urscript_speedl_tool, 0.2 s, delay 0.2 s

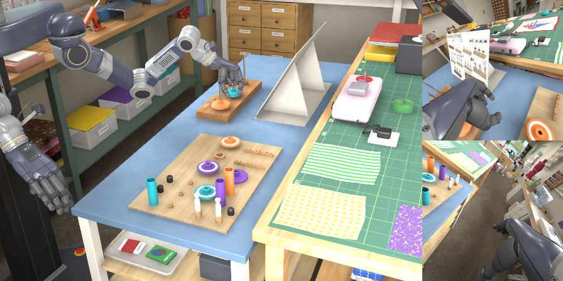R -402 635 918, 0 100 0, 85 0 -53, 96, tips 15 -12 123, 21 106 124, 4 106 125, -13 107 122, -28 104 102. L 44 658 1526, 17 95 -28, -86 0 -51, 17, tips 15 -24 124, 15 -70 126, 6 -43 74, -10 -40 66, -21 -39 59. Base. Camera 808, -2 48 88, 100 5 0

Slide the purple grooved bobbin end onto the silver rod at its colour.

speedl(in_tool([-0.002, 0.000, 0.000, 0.00, 0.00, 0.00]), a=5) # right
rq_move(0) # right
set_thumb([0.000, 0.000, 0.000]) # right
set_index([0.000, 0.000, 0.000]) # right
set_middle([0.000, 0.000, 0.000]) # right
set_ring([0.000, 0.000, 0.000]) # right
set_little([0.000, 0.000, 0.000]) # right
speedl(in_tool([0.158, 0.122, 0.118, 0.01, 0.01, -0.04]), a=5) # left
rq_move(208) # left
set_thumb([0.000, 0.000, 0.000]) # left
set_index([0.000, 0.000, 0.000]) # left
set_middle([0.000, 0.000, 0.000]) # left
set_ring([0.000, 0.000, 0.000]) # left
set_little([0.000, 0.000, 0.000]) # left
set_base([0.000, 0.000, 0.00])
